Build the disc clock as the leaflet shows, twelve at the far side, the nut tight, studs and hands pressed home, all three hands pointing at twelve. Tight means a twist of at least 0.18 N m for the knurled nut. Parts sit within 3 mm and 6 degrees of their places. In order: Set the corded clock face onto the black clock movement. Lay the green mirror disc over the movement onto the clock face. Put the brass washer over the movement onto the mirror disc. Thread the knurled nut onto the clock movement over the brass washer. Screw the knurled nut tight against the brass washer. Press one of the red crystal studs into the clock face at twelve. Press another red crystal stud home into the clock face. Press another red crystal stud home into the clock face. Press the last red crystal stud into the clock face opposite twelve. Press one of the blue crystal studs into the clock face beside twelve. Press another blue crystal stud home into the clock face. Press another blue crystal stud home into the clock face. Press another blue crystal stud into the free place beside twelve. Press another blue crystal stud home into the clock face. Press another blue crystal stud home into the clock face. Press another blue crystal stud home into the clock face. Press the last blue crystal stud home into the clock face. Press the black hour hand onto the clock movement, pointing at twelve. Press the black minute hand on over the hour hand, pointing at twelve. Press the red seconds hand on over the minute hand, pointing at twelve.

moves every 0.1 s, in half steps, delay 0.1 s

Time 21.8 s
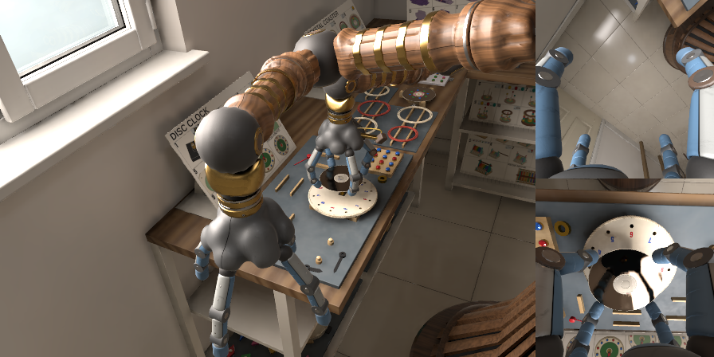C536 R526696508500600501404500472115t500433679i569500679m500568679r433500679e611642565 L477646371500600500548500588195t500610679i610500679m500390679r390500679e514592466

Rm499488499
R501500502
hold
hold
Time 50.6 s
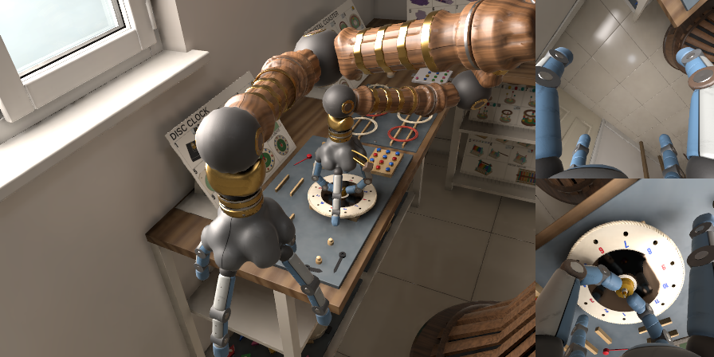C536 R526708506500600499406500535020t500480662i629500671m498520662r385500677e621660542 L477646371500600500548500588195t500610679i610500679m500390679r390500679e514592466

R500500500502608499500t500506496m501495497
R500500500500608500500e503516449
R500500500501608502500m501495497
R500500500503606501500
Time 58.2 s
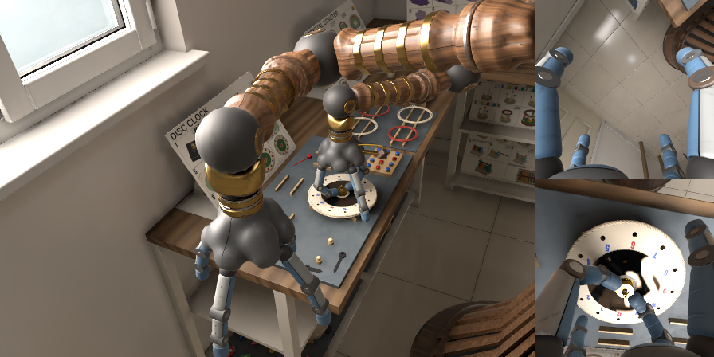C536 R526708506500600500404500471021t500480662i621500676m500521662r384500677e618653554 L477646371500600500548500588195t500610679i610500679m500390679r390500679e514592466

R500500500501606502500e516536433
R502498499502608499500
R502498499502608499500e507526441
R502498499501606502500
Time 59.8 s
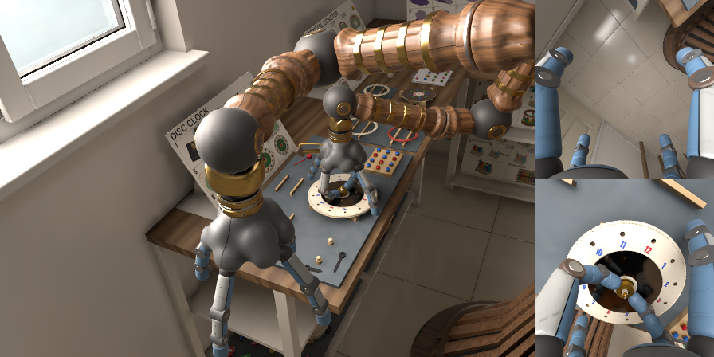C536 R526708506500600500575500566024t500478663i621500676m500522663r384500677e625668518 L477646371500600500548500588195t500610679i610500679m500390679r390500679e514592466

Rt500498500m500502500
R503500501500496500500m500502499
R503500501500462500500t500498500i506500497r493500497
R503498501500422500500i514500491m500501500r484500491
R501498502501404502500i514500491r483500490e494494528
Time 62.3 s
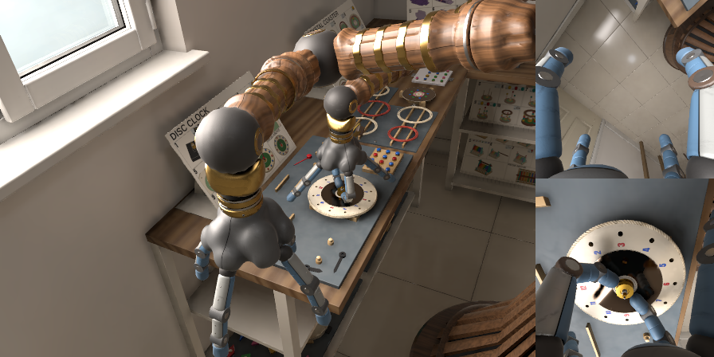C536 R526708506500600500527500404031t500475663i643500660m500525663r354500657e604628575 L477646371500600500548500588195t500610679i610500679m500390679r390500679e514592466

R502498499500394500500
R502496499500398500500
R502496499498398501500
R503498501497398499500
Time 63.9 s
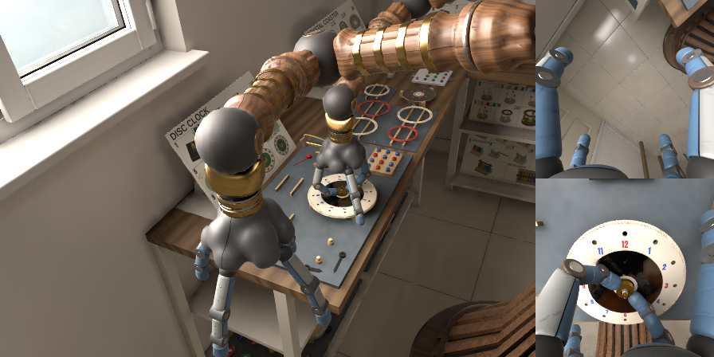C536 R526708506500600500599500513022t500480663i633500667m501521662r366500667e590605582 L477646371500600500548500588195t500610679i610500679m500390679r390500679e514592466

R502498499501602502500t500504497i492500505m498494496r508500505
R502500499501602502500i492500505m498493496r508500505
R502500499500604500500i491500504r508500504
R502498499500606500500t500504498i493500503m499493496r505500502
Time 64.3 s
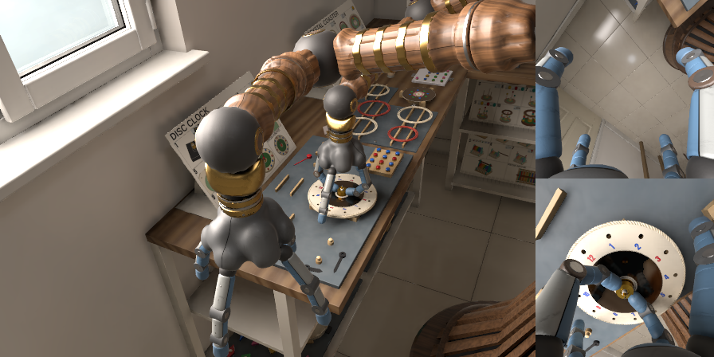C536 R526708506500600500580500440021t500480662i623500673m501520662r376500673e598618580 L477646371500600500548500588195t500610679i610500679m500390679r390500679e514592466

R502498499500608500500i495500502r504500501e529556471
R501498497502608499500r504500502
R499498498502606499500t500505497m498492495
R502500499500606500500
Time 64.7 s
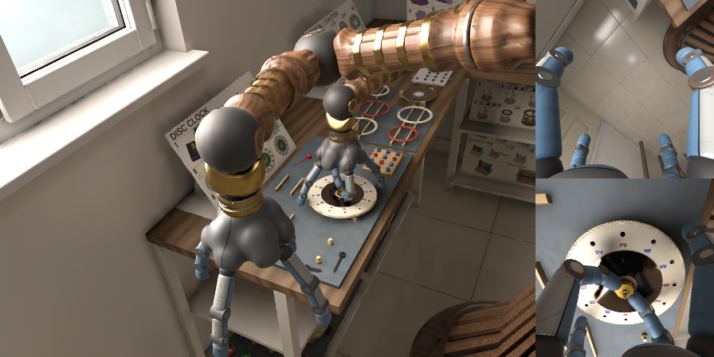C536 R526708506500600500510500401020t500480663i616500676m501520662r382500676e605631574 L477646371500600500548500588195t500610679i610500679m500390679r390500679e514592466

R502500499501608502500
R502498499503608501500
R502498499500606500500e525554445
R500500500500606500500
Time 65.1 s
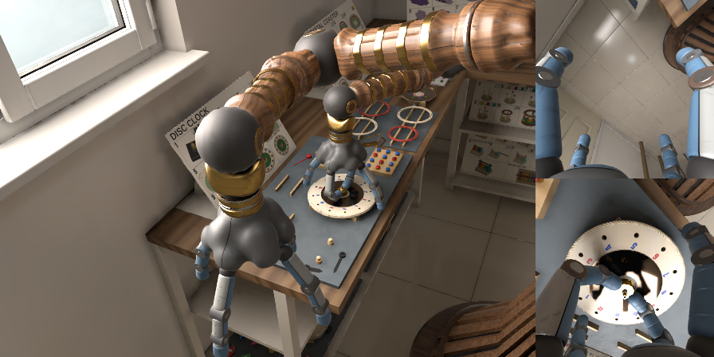C536 R526708506500600500434500425020t500481663i616500676m501520662r384500677e613645563 L477646371500600500548500588195t500610679i610500679m500390679r390500679e514592466

R500498500502606499500
R502498499503606501500e519544434
R502498499501608502500
R500498500501608502500
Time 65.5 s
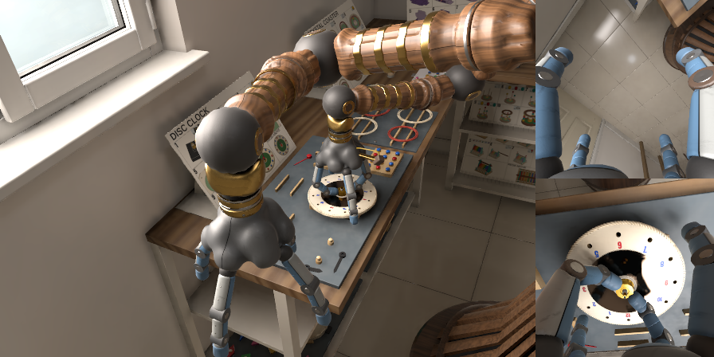C536 R526708506500600500400500496020t500480663i616500677m501520662r384500677e619656549 L477646371500600500548500588195t500610679i610500679m500390679r390500679e514592466

R500500500500606500500e511530437
R502500499502606499500
R503498501503606501500e507518448
R503498501501606502500
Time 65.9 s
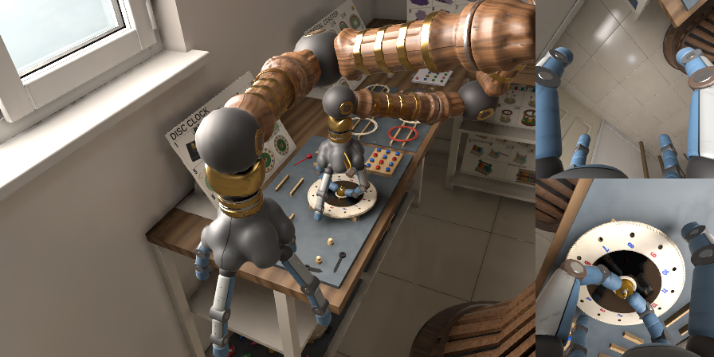C536 R526708506501600500437501578020t500480663i616500677m500520662r384500677e624665531 L477646371500600500548500588195t500610679i610500679m500390679r390500679e514592466

R502498499501604502500
R502498499500602500500e498510468
R502498499500602500500
R502498499503602501500
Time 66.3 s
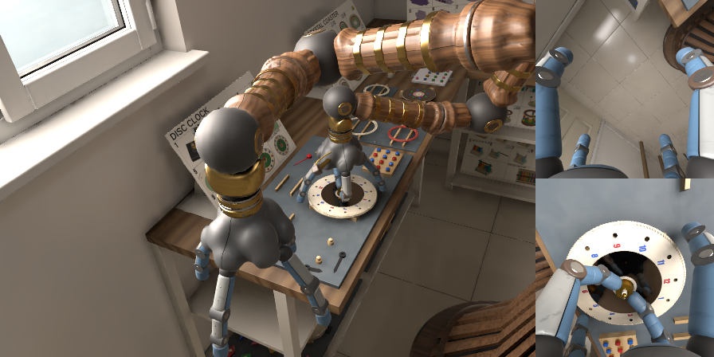C536 R526708506500600499501501600020t500480663i616500677m500520662r384500677e625667524 L477646371500600500548500588195t500610679i610500679m500390679r390500679e514592466

R502498499503602501500
R502498499500600500500m499493496e498500486
R502498499500570500500t500502499m499497498
R502498499501530502500t500499500m500499500
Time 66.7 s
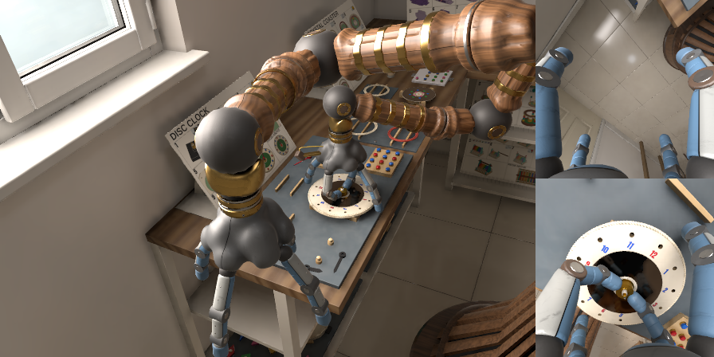C536 R526708506500600500571500570020t500481663i616500677m500520663r384500677e625668518 L477646371500600500548500588195t500610679i610500679m500390679r390500679e514592466

Rt500498500m500501500
R502498499500500500500t500498500m500501499
Rt500498500m499502499
Rt500497500m499503499
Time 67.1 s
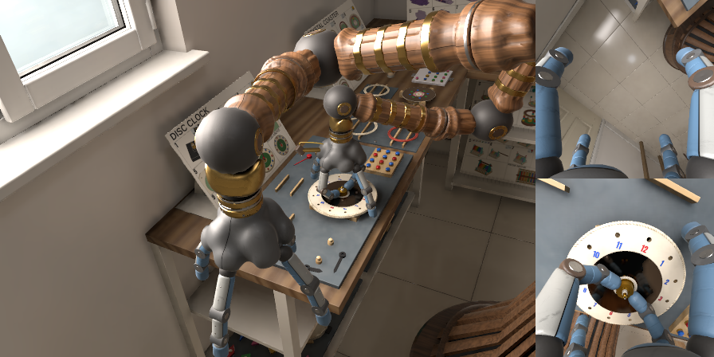C536 R526708506500600500580500560024t500479663i616500677m500522663r384500677e625668517 L477646371500600500548500588195t500610679i610500679m500390679r390500679e514592466

Rt500497500
R503500501500470500500
R503500501500430500500i514500493r485500492
R503498501500406500500i517500491m501500501r478500487e496494527
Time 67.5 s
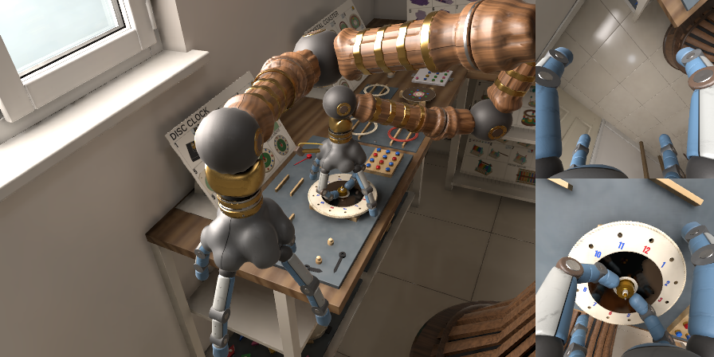C536 R526708506500600500574500567030t500475663i616500677m499525662r384500677e625668518 L477646371500600500548500588195t500610679i610500679m500390679r390500679e514592466

R503498501500398500500i517500490r477500486
R503498501500398500500i516500489r485500489
R502498499500398500500i513500490r490500492e493492537
R503498501500396500500i509500492
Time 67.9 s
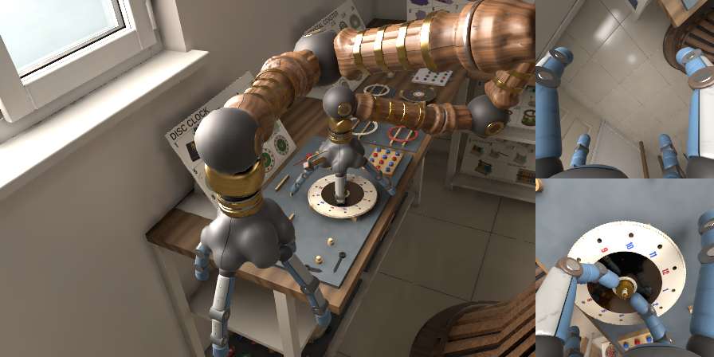C536 R526708506500600500509500600030t500475663i636500666m500525663r360500663e625667523 L477646371500600500548500588195t500610679i610500679m500390679r390500679e514592466

R503500503500394500500i505500496e492484549
R503498501500394500500r498500498
R503498501499392498500i501500499r499500499e484474562
R502498499499388498500
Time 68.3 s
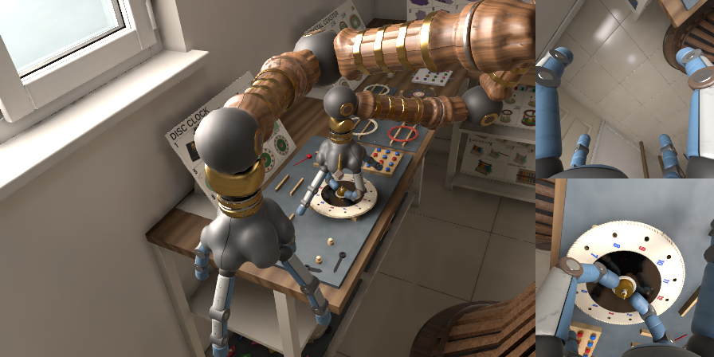C536 R526708506499600501427499568030t500475663i646500657m500525663r355500658e623663536 L477646371500600500548500588195t500610679i610500679m500390679r390500679e514592466

R501498502499386498500e479464575
R503498501497388499500i505500496
R503498501497388499500i505500496e473452578
R502498499500388500500
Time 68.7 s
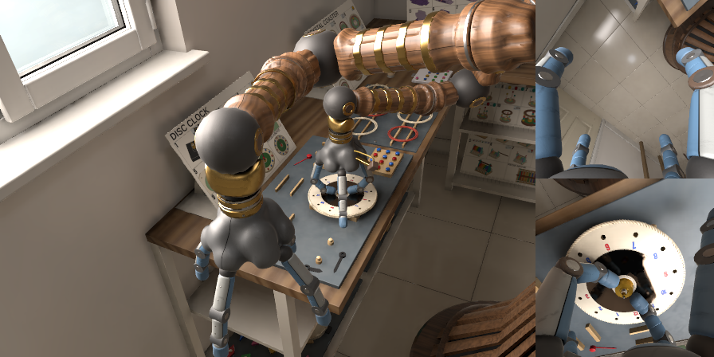C536 R526708506500600501400500499030t500475663i642500661m500525663r354500658e620657548 L477646371500600500548500588195t500610679i610500679m500390679r390500679e514592466

R501498502500388500500i502500498
R502498499497386499500
R502498499497386499500e461432563
R502498499500388500500
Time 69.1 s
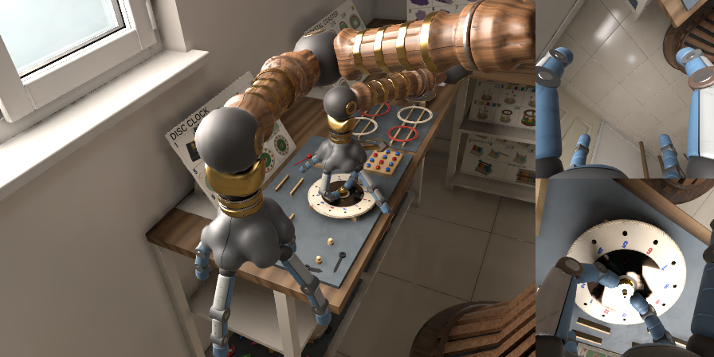C536 R526709506500600500445500417030t500475663i646500658m500525663r354500658e611641566 L477646371500600500548500588195t500610679i610500679m500390679r390500679e514592466

R501496502500390500500
R500496500500392500500
R500498500500392500500
R502498499497392499500
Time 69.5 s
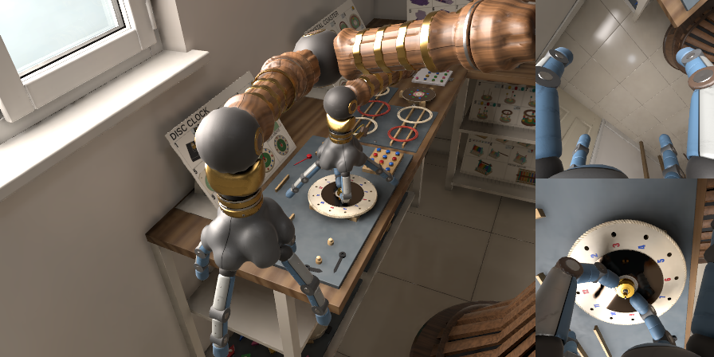C536 R526708506500600501516501401030t500475663i646500657m500525663r354500658e605630574 L477646371500600500548500588195t500610679i610500679m500390679r390500679e514592466

R502498499497394499500
R503498501500396500500
R502498499500398500500
R502496499500398500500
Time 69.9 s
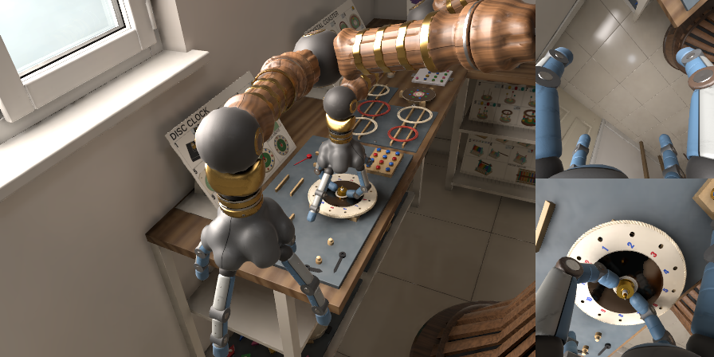C536 R526709506500600500583500444030t500475663i646500657m500525663r354500658e597617580 L477646371500600500548500588195t500610679i610500679m500390679r390500679e514592466

R503498501500398500500t500504500m500495500e463440510
R502498499500398500500t500505500
R500498500499408498500t500505500m500494500
R502498499499446498500t500500499i499500500m500498498
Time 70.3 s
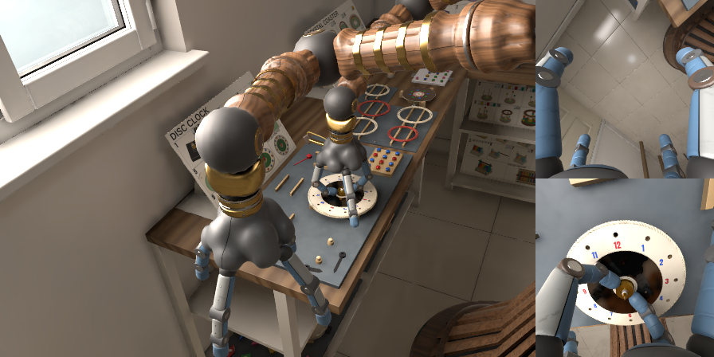C536 R526709506499600501598500519024t500478663i646500657m500522664r354500658e589604582 L477646371500600500548500588195t500610679i610500679m500390679r390500679e514592466

R503498501498484501500t500502497i496500503m501495495r504500503
Rt500504496i492500506m501492493r507500506
R503498501500500500500i492500506r508500506
Ri492500506m501493496r508500506
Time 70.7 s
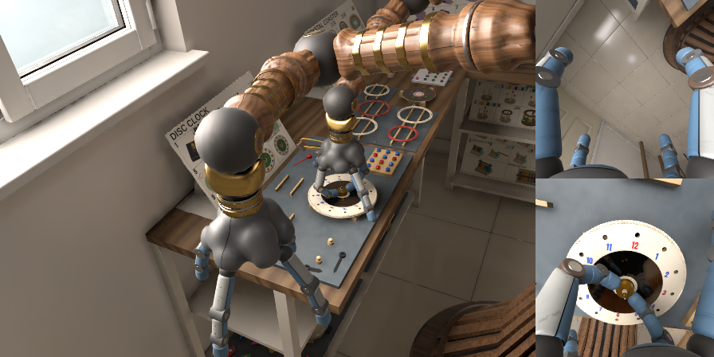C536 R526709506500600500591500542023t500479662i642500660m499521662r358500660e587601582 L477646371500600500548500588195t500610679i610500679m500390679r390500679e514592466

Ri492500506r508500506
Rt500503499i492500505m501495498r508500505
Rt500501500i493500505m501497499r508500505
R500496500t500501499i494500504r508500505
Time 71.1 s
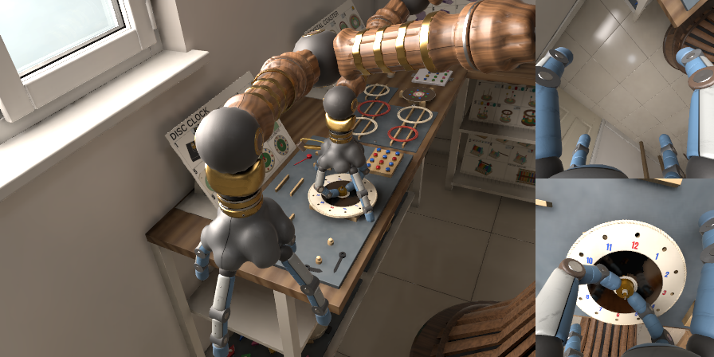C536 R526709506500600500591500542023t500479662i632500668m499521663r367500668e587601582 L477646371500600500548500588195t500610679i610500679m500390679r390500679e514592466

Rr504500503
Rt500502498i498500501r501500501
Ri501500500r499500499
Rt500502499r498500499
Rm502496497r499500499
R500498500500528500500t500503498i497500502m502495496r502500501
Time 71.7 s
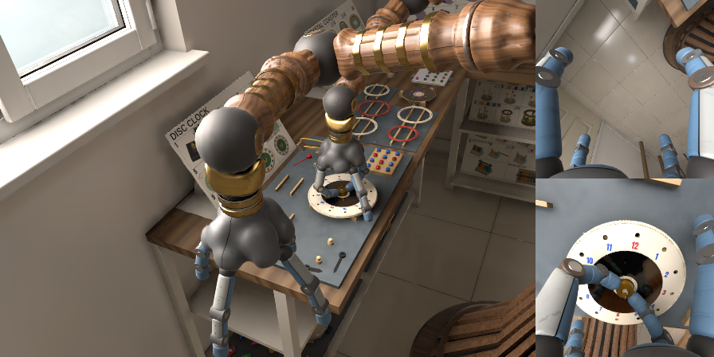C536 R526708506500600500591500542024t500479662i628500671m499522664r372500671e587601582 L477646371500600500548500588195t500610679i610500679m500390679r390500679e514592466

R500498500500570500500i496500502m502494496r506500503
R502498499500594500500t500504498i495500503m501492495r508500504
R502498499500602500500t500503498i495500503m500492494r507500504
R501498497501604502500i495500503m498492495r506500503
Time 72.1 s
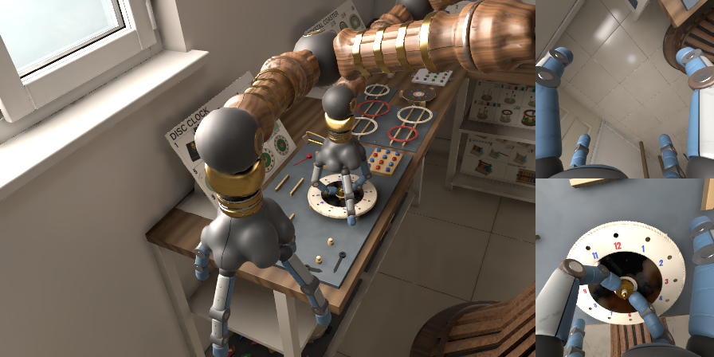C536 R526708506500600500600500499021t500480661i625500673m502521663r378500674e591607582 L477646371500600500548500588195t500610679i610500679m500390679r390500679e514592466

R502498499501604502500t500503498m497492495
R502498499500606500500r503500501
R501498497500608500500e529556475
R501500497500606500500
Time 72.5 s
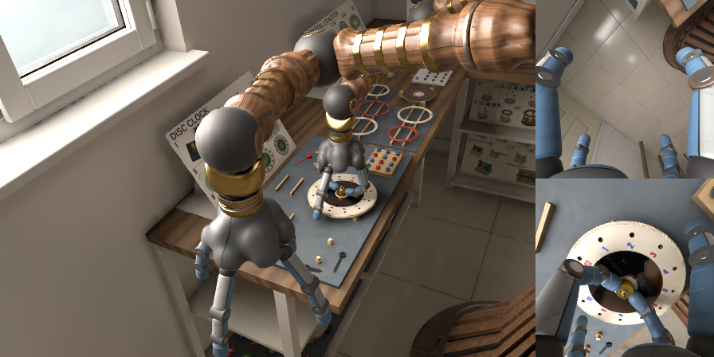C536 R526708506500600500569500428020t500481661i620500676m502520662r383500676e599621579 L477646371500600500548500588195t500610679i610500679m500390679r390500679e514592466

R502500499500606500500i499500500
R502500499502608499500
R500498500502608499500i499500500
R500498500500606500500i497500501
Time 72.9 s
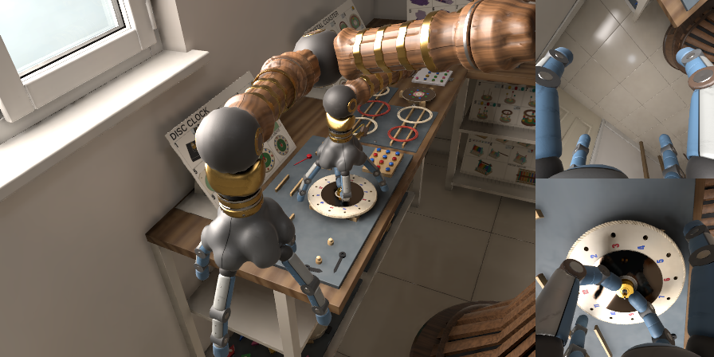C536 R526708506500600500494500400020t500480661i619500676m502520662r384500677e607634572 L477646371500600500548500588195t500610679i610500679m500390679r390500679e514592466

R502500499501606502500e527556450
R502500499503606501500
R502500499500606500500
R502500499500608500500
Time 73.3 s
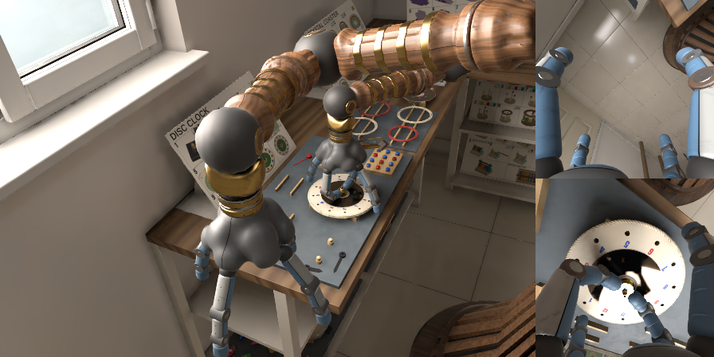C536 R526708506500600500423500436020t500480662i616500677m502520662r384500677e614647561 L477646371500600500548500588195t500610679i610500679m500390679r390500679e514592466

R502498499502608499500e519544434
R502498499502606499500
R500500500501606502500
R502500499501606502500t500505497m497494496e513532436
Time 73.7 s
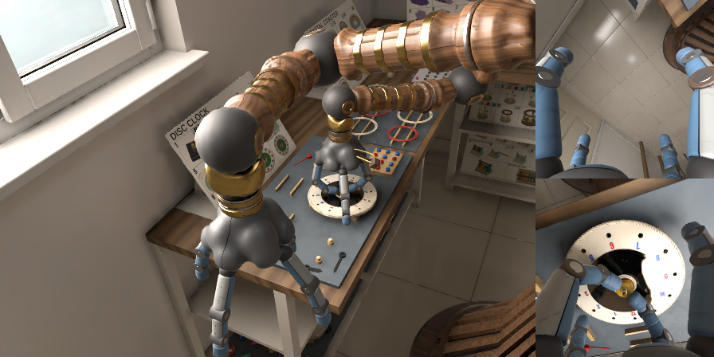C536 R526708506501600500401501513020t500480662i616500677m501519662r384500677e620658546 L477646371500600500548500588195t500610679i610500679m500390679r390500679e514592466

R502498499503606501500
R502500499503606501500
R502500499501606502500e505516453
R502500499500606500500
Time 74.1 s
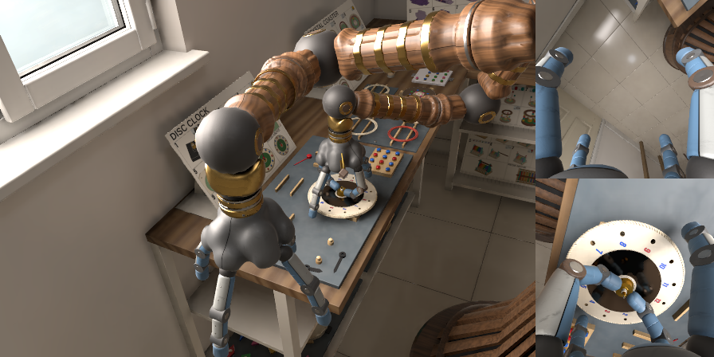C536 R526708506500600500441500581019t500480662i616500677m499519662r384500677e624665531 L477646371500600500548500588195t500610679i610500679m500390679r390500679e514592466

R502500499500604500500
R502500499501602502500
R502498499501602502500e501506476
R502498499501600502500
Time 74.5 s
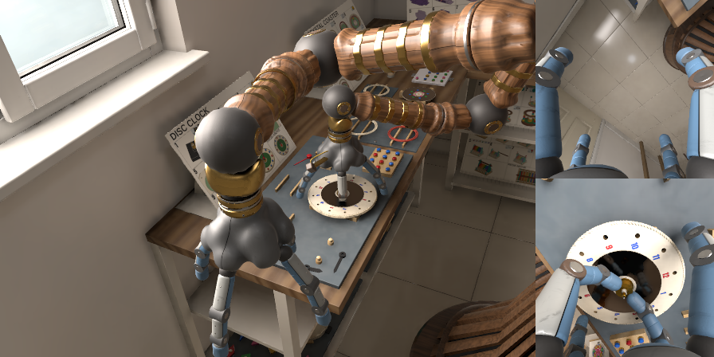C536 R526708506500600500517500598019t500480662i616500677m499519662r384500677e625667522 L477646371500600500548500588195t500610679i610500679m500390679r390500679e514592466

R502500499500598500500
R502500499500592500500t500503498m500495497
R502500499500558500500t500501499m500498499
R502500499501520502500t500499500m500501500
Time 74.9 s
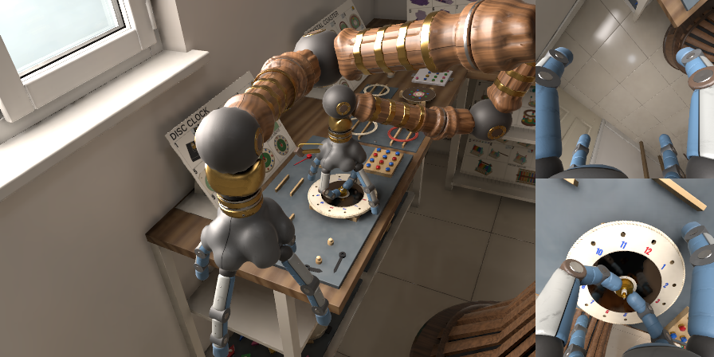C536 R526708506500600500580500561019t500481662i616500677m499520662r384500677e625668517 L477646371500600500548500588195t500610679i610500679m500390679r390500679e514592466

R502500499t500498500
Rt500498500m499502500
Rt500497500m499502500
Rm499503500
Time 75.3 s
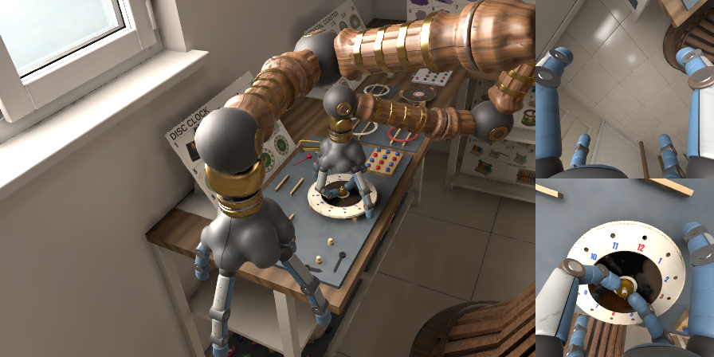C536 R526708506499600500585500553023t500479662i616500677m500521662r384500677e626668516 L477646371500600500548500588195t500610679i610500679m500390679r390500679e514592466

hold
hold
Rt500499500i513500493m500501500r487500493
Rt500499501i517500491m501501501r479500489
Rt500499501i517500490r482500490
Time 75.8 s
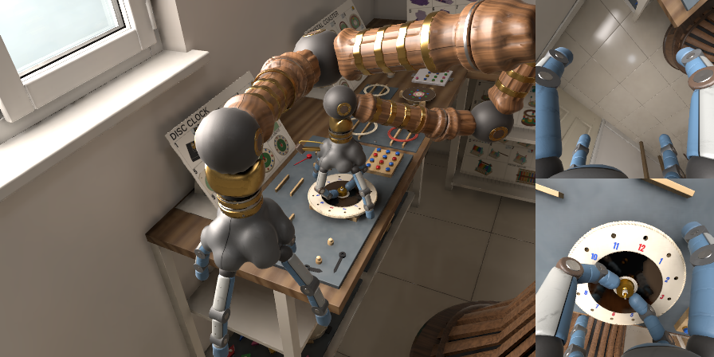C536 R526708506499600500585500553028t500476662i619500676m499524662r382500676e626668516 L477646371500600500548500588195t500610679i610500679m500390679r390500679e514592466

Rt500499501i516500489r484500489
Ri513500490r490500492
Ri510500492r492500493
R503500501500478500500r496500496
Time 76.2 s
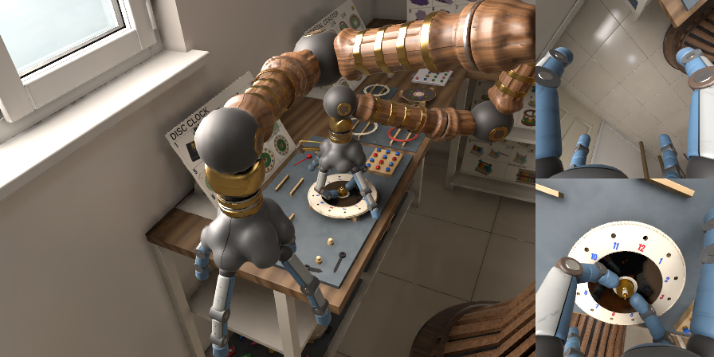C536 R526708506499600500585500553030t500475663i640500662m500525663r359500662e626668516 L477646371500600500548500588195t500610679i610500679m500390679r390500679e514592466

R503500501500438500500r496500496e494494522
R503498501500410500500i501500499r497500497
R503498501500402500500
R503498501500400500500e493492531
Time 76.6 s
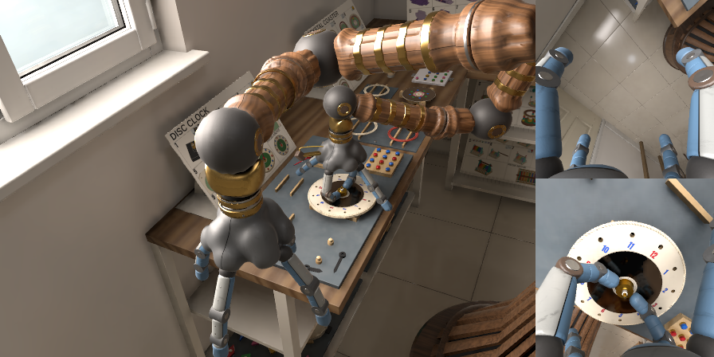C536 R526708506500600500557500582030t500475663i645500658m500525663r358500662e625668519 L477646371500600500548500588195t500610679i610500679m500390679r390500679e514592466

R502498499500398500500r497500497
R503498501500398500500r497500497
R502498499500396500500r497500497e491486542
R503500501500394500500r497500497
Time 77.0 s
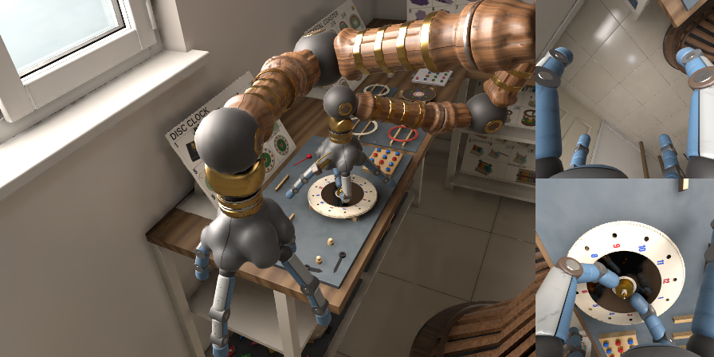C536 R526708506500600500483500599030t500475663i646500658m500525663r361500663e625667525 L477646371500600500548500588195t500610679i610500679m500390679r390500679e514592466

R503500503500394500500r497500497e487480559
R502498499499392498500r496500496
R503498501499388498500
R503498501500388500500r494500495e478462574
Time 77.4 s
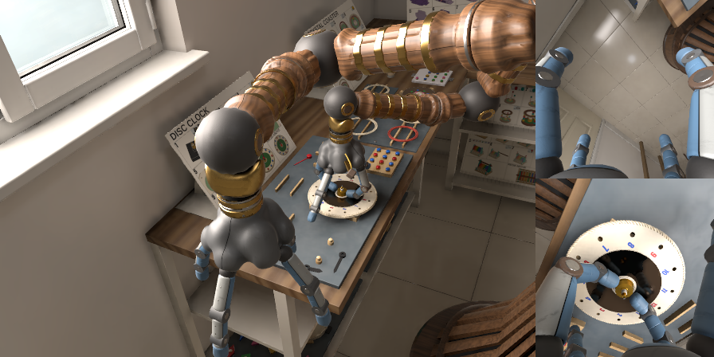C536 R526708506500600501416499555030t500475663i646500658m500525663r363500665e623663537 L477646371500600500548500588195t500610679i610500679m500390679r390500679e514592466

R503498501500390500500
R503498501499388498500
R502498499499388498500r495500496e469444573
R500498500497390499500r495500496
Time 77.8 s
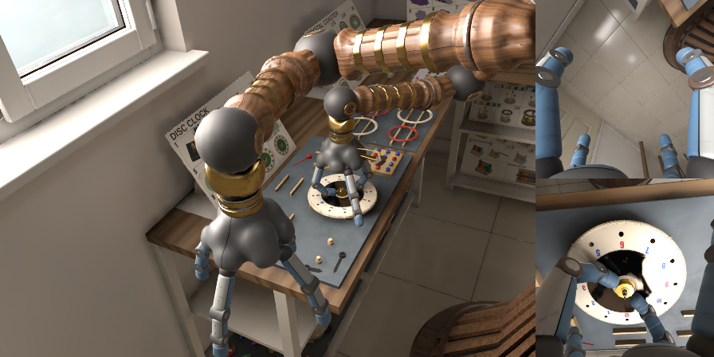C536 R526709506500600501408500462030t500475663i646500658m500525663r361500663e616651557 L477646371500600500548500588195t500610679i610500679m500390679r390500679e514592466

R502496499497390499500r495500496
R502496499500388500500r496500496
R502498499500388500500r497500497
R502498499499388498500t500501500m500499500e460432551
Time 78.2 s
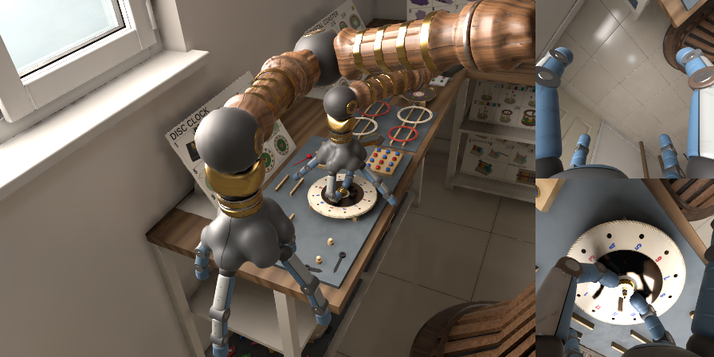C536 R526708506499600501458501409030t500475663i646500658m500525663r356500660e611641567 L477646371500600500548500588195t500610679i610500679m500390679r390500679e514592466

R502498499497390499500t500505500m500495500
R501498502498394501500
R501498502500422500500t500505500m500495500
R502496499500466500500t500502498m500495497r501500501
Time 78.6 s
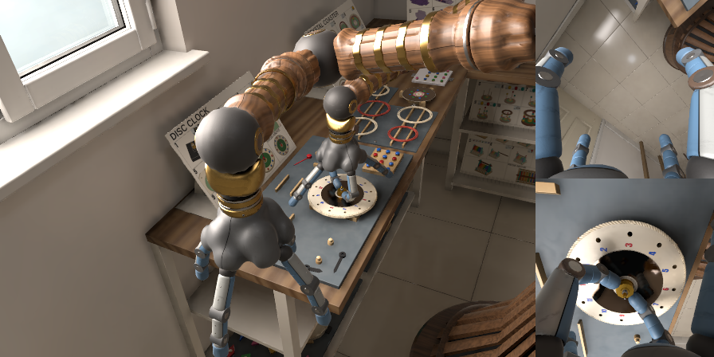C536 R526709506500600500540500408024t500479663i646500658m500522663r354500658e603627576 L477646371500600500548500588195t500610679i610500679m500390679r390500679e514592466

Rt500507494i494500505m500487490r506500505
Rt500512490i492500506m501480484r508500506
Rt500513489i492500506m501480484r508500506
Rt500514491i492500506m501481486r508500506
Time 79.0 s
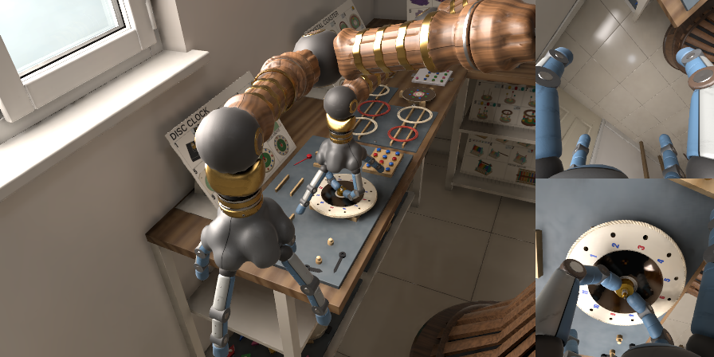C536 R526709506500600500553500415019t500480662i639500663m500519662r361500663e601624577 L477646371500600500548500588195t500610679i610500679m500390679r390500679e514592466

R500496500500500500500i492500506r508500506
Rt500513491i492500505m501480486r508500505
Ri492500505m501480485r508500505
Ri492500505r508500505
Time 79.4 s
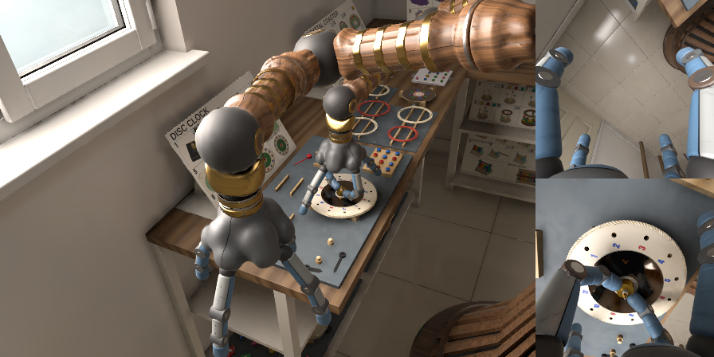C536 R526708506500600500553500415019t500481662i630500669m500520662r370500669e601624577 L477646371500600500548500588195t500610679i610500679m500390679r390500679e514592466

Ri492500505r508500505
Ri491500505r509500504
R502496499500510500500i493500504r508500504
R502496499500548500500
